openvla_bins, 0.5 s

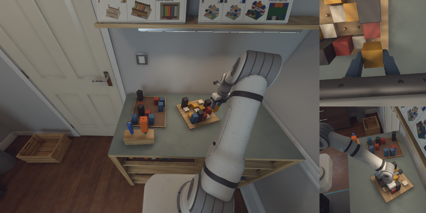R 394 1 856, 0 69 73, 95 -23 22, 36. Base. Camera 755, 0 -69 -72

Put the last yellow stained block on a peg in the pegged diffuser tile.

129 147 149 128 128 128 65 128 128 128
